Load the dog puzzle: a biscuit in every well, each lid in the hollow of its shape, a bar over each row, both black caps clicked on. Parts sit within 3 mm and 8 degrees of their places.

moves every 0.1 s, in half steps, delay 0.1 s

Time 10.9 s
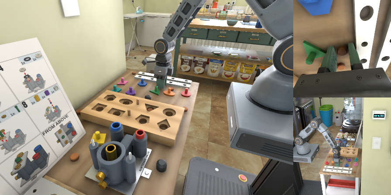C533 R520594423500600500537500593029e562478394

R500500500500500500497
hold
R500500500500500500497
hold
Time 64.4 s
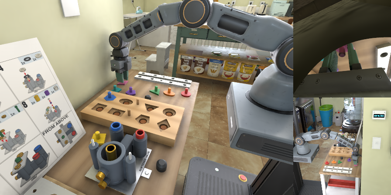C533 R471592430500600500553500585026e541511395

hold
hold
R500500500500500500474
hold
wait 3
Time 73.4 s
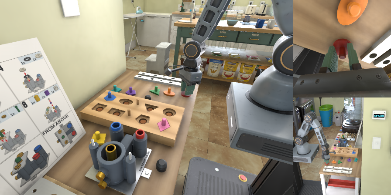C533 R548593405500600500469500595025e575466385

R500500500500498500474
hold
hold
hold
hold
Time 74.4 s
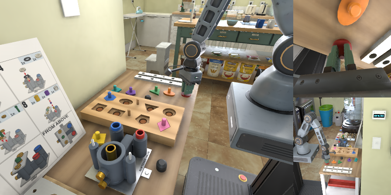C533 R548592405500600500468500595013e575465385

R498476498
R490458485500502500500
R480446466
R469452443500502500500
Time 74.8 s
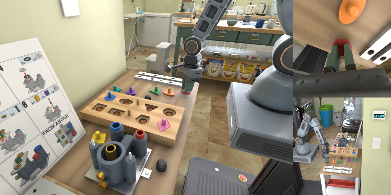C533 R546586402499600500469499595013e581461379

R459468427
R452480419498502500500
R451484417498502500500
R451484417498502500500
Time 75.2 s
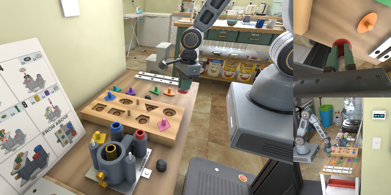C533 R536579385500600501471499596013e581459370

R451486415498502500500
R451488415498502500500
R454494421498502500500
R462512436498502500500
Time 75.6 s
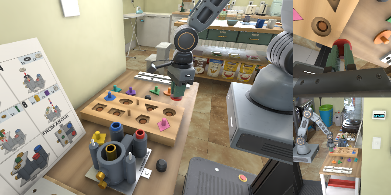C533 R527576369500600500472500596013e578460363

R472528453
R485532474500502500500
R495524491
R500512498
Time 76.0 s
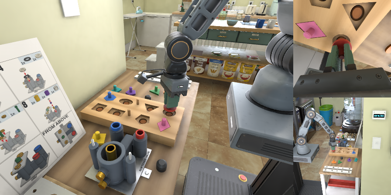C533 R522581360500600500474500596013e571463361

R500504500
hold
hold
R500502502
R500506500
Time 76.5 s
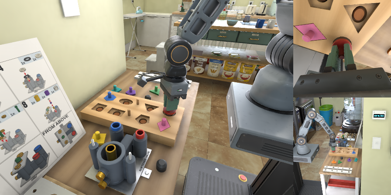C533 R522582360500600500474500596013e571464361

R502510500
R502510500
R500510500
R500510500
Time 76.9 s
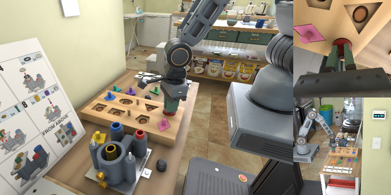C533 R522585360500600500474500596013e569465361

R500508500
hold
hold
hold
R500500500500500500513
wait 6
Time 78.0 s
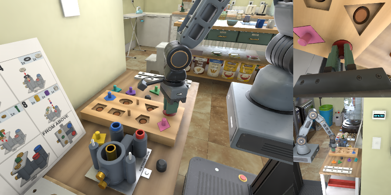C533 R522585360500600500474500596013e568465361

hold
hold
hold
R500494500
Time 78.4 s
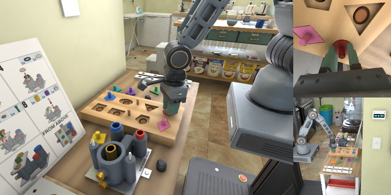C533 R522585360500600500474500596026e568465361

R500482500
R499462506
R498440514
R493440537500498500500
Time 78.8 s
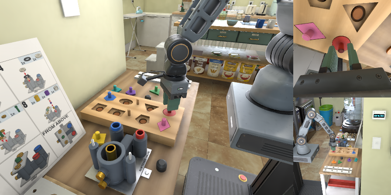C533 R522577362500600500474500596026e574462362

R486462568
R481484591500498500500
R482498597500498500500
R484506597500498500500
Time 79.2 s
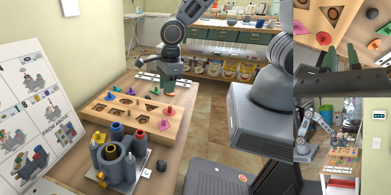C533 R519572379500600500472500596026e576461368

R482506599500496500500
R482508599
R482514597502498500500
R484524585502498500500
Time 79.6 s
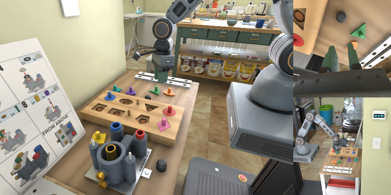C533 R515574400500600499470501595026e571466377

R488538562502498500500
R493540537
R498534514
R500520502
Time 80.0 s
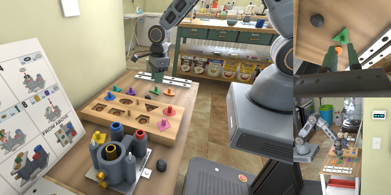C533 R513582409500600500469500595026e565471383

R500508500
hold
hold
hold
R500514500
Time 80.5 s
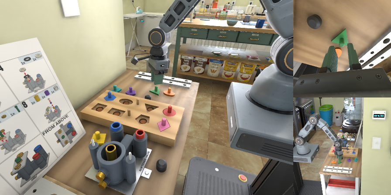C533 R513582409500600500469500595026e564471383

R500528500
R500538500
R500540500
R500532500
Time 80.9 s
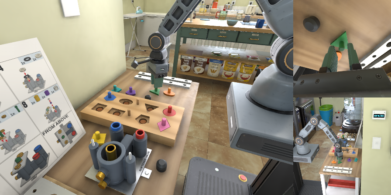C533 R513590409500600500469500595026e561475385

R500520500
R502508500
hold
R500500500
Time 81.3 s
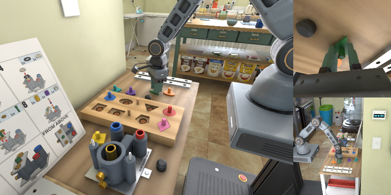C533 R513592409500600500469500595026e559476386

hold
R500500500500498500474
R500500500
hold
hold
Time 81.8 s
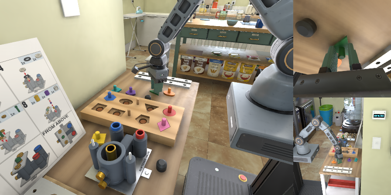C533 R513592409500600500468500595026e559476386

hold
hold
hold
hold
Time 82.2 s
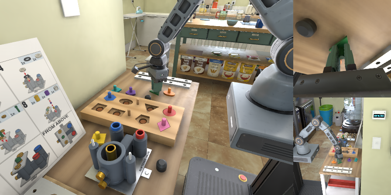C533 R513592409500600500468500595013e559476386

R500498500
R500488500500502500500
R500476498500504500500
R498460486500512500500
R494450470500522500500
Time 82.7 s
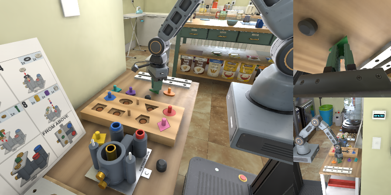C533 R513589409500600500471500596013e562473384

R490454449500530500500
R487466431500532500500
R486476421498534498500
R486482419498534500500
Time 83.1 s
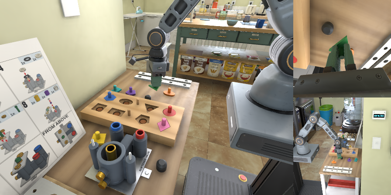C533 R510579394500600500496500600013e565469376

R484484419500534500500
R486486419500532500500
R486488419498532500500
R486496423498532500500
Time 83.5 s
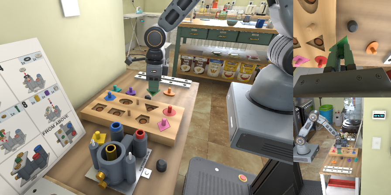C533 R508576379500600501518499598013e566467368

R488512437500528500500
R491528457500524500500
R495528478498516500500
R499520492498508500500
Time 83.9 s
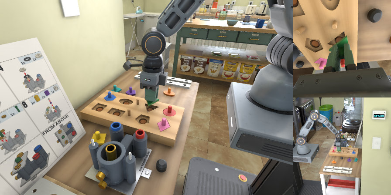C533 R505580367501600501537499593013e562469364

R500510500500504500500
hold
hold
hold
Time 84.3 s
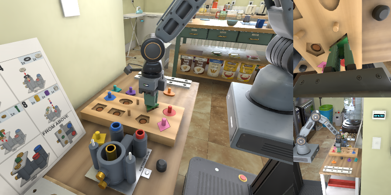C533 R505582366501600500540499592013e561470364

R500502500
R500506500500498500500
R500510500
R500510500
R500510500
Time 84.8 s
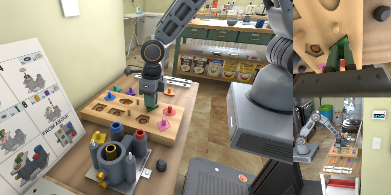C533 R505584366501600500539499592013e560470364

R500510500
R500508500
hold
hold
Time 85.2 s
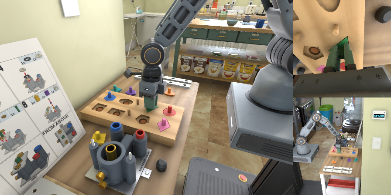C533 R505585366501600500539499592013e559471364

hold
R502500502500500500513
hold
R500500500
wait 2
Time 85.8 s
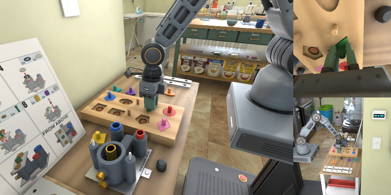C533 R505585366501600500539499592026e559471364

hold
R500494500
R500484500
R502464504
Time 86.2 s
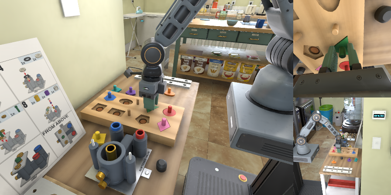C533 R505584366501600500539499592026e560470364

R505444509
R515442526
R531458553
R541480571
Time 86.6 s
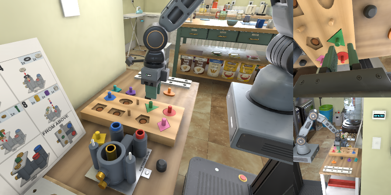C533 R510572375500600500539500592026e569465366

R546496579500498500500
R546504579
R546504581
R546508581
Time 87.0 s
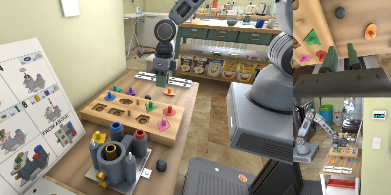C533 R519573390500600500538500593026e575462372

R546514579
R541524568500498500500
R528536549
R518540528
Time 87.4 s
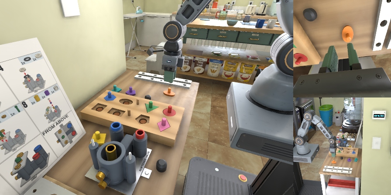C533 R528579405500600499537501593026e575464379

R507532511
R502518502
R500508500
hold
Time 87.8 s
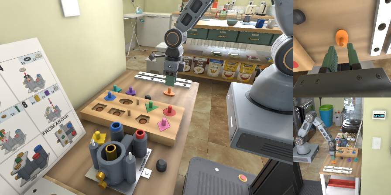C533 R528582405500600500537500593026e573465381

hold
hold
R500512500
R500526500
R498538500
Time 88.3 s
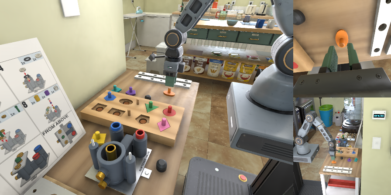C533 R528585405500600500537500593026e571467382

R500542500
R500532500
R500520500
hold
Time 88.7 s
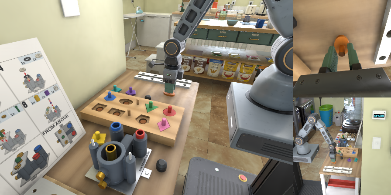C533 R528592405500600500537500593026e566470385

hold
hold
R500500500500500500474
hold
hold
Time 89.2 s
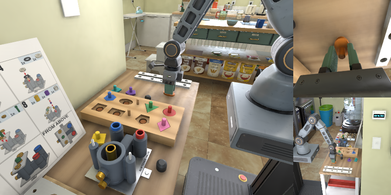C533 R528592405500600500537500593024e566471385

hold
hold
hold
hold
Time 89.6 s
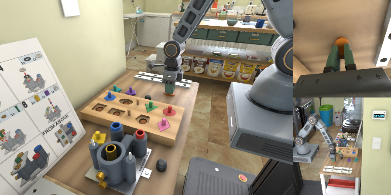C533 R528592405500600500537500593013e566471385

hold
R500494500
R500482500
R491464493
R474448483500496500500
R450448470500494500500
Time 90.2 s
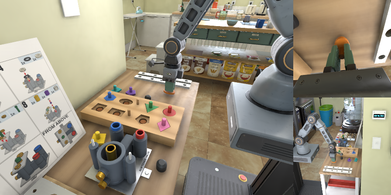C533 R527587404500600500537500593013e569467381

R430464456500494500500
R417476450500494500500
R415482446500494500500
R417484446498494500500
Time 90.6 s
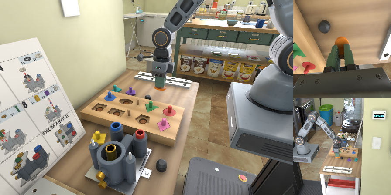C533 R509579393500600501532499595013e565469375

R415486446498494500500
R413488448500494500500
R415490448500494502500
R423500451498496502500
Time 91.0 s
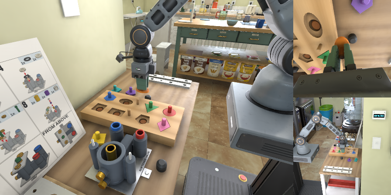C533 R490576382501600500528500596013e556475370

R441520463498496500500
R463530478500496500500
R485528490
R496518497
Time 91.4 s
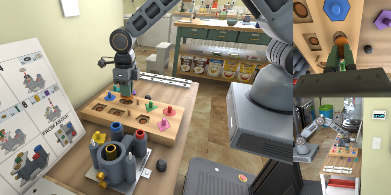C533 R482581376501600500525500597013e549482368

hold
R500502502
hold
hold
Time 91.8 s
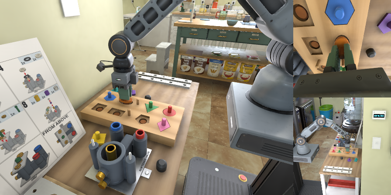C533 R482582376500600500525500597013e548482368

hold
R500500500
R500504500
R500508498498500500500
R500510498
R500510500
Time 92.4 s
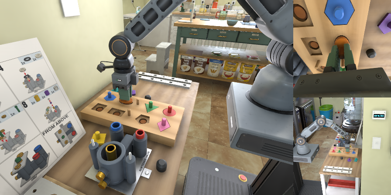C533 R481583376500600499525501597013e548483369

R500510502
R500510500
R500506500
hold
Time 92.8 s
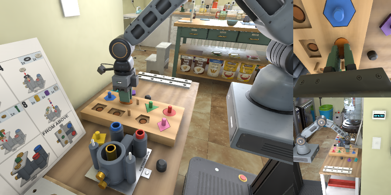C533 R481585376500600499525501597013e547484369

hold
R500500500500500500513
hold
hold
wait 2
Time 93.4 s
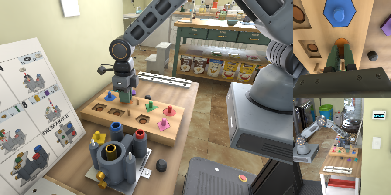C533 R481585376500600499525501597025e547484369

hold
R500492500
R500480500
R501462506
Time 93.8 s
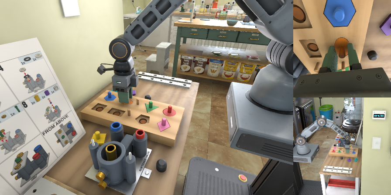C533 R481582376500600499525501597026e548483369

R502440518500498500500
R503440542
R505464574500496500500
R506494596502496500500
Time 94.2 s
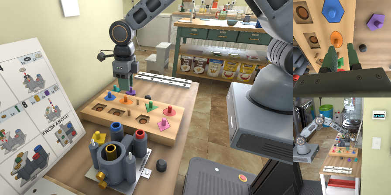C533 R482572388500600499523501597026e552478372

R507510602502496500500
R507522590
R506538566500498500500
R503542538
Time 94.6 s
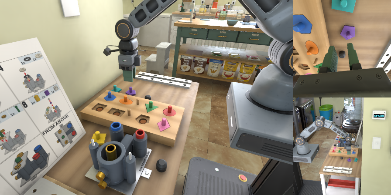C533 R483577404500600499521501598026e551483381

R502534516502498500500
R500520504
hold
hold
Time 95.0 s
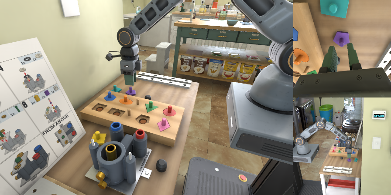C533 R484582406500600500520500598026e549485383

R500500500
hold
R500508500
R500520500
R500532500
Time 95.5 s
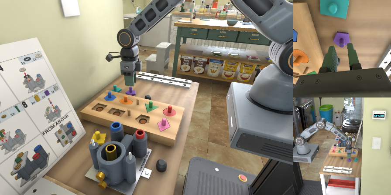C533 R484585406500600500520500598026e548486383

R500538500
R500536498
R500526498
R502514500
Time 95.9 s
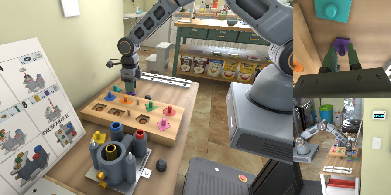C533 R484592406500600500520500598026e546490384

hold
R500502500
hold
R500500500
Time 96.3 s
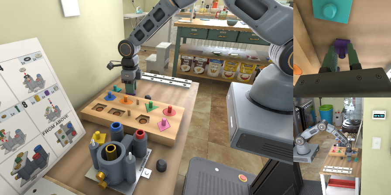C533 R484592406500600500520500598026e546490384

R500498500500500500474
hold
hold
hold
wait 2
